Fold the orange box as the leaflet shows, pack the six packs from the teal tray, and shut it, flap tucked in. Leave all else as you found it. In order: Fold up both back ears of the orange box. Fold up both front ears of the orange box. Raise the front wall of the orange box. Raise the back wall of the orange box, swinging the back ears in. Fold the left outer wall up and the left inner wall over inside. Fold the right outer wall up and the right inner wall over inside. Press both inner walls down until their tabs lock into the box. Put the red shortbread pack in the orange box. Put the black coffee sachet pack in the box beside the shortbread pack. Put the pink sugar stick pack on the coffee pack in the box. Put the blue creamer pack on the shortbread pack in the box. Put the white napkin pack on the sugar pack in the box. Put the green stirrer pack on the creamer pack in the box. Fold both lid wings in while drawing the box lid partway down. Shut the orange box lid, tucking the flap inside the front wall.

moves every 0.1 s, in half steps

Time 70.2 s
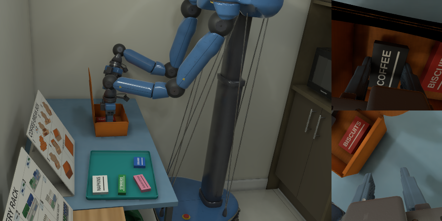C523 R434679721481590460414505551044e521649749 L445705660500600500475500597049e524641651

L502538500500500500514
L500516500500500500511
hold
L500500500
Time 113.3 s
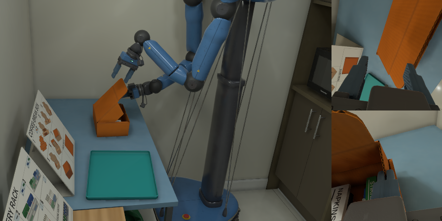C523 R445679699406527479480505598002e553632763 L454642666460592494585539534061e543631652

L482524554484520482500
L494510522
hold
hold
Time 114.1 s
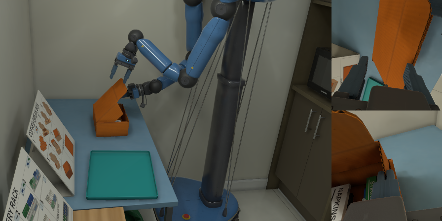C523 R445679699406526479480505598002e553632763 L452648673467594491591534524061e538629655

L518550502
L520552504
L514554504
L506556502
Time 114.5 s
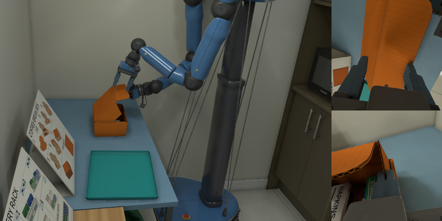C523 R444679699405526480481504598002e553632762 L456657674468594491591533524061e545631653

L496556500
L488550498
L490530498
L498508498
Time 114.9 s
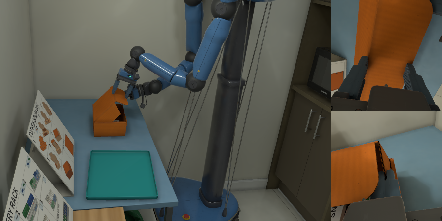C523 R444679700405526480481504598002e552632762 L455666674466594491591535524061e547632652

L506484500
R502496498498498500514 L512462502
R502498498498498500512 L508468502
L504488500
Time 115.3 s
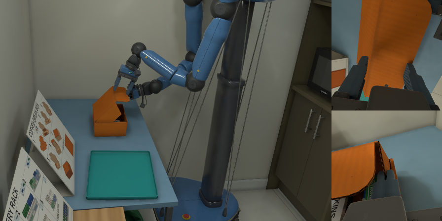C523 R445679699406526480480504598002e553632763 L457661674467594491591534524060e547632653

hold
hold
L500500500
R502498500
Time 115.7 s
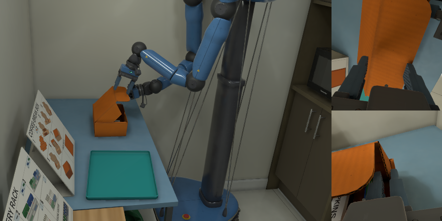C523 R445679699406526479480505598014e553632763 L457661674467594491591534524060e547632653

R520494504502500492500
R538490508504500486500
R546488510504500484500
R542490514504502482503
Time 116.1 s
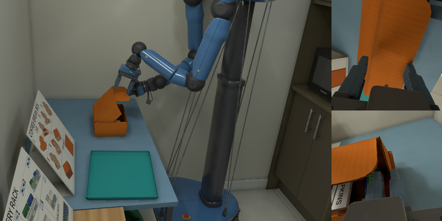C523 R453677701409536480481505598014e557631768 L457661674467594491591534524060e547632653

R520498528508502474500 L504506500
R496504542510500468496 L506512502
R486506550508500466500 L506514502
R486506546510498468495 L506514502
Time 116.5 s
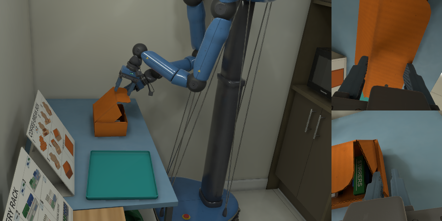C523 R453678711420558484482503598017e562630768 L458663674467594491591534524060e548632652

R486504526512486482500 L508514502
R486502510512474498491 L508514502
R486502504514470504500 L508514502
R486504504514470506500 L508514502
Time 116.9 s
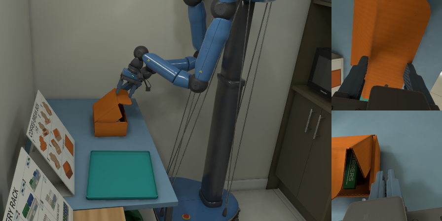C523 R449678713426563475464494593006e564630762 L460666675467594491591534524060e550633652

R484502504514470506500 L508514502
R484502504514468506500 L508514502
R484502504514468506500 L508514502
R484502504514470504503 L508512502
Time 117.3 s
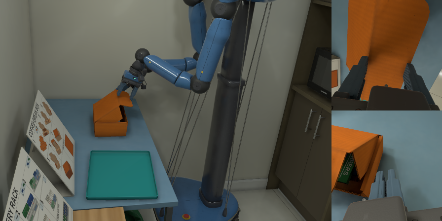C523 R446679714431563464443483581006e563631757 L462669675467594491591534524060e553633651

R484502502514470504503 L504508502
R484500500514470506493
R486500500512468506500 L500500500
R480502500514466504500
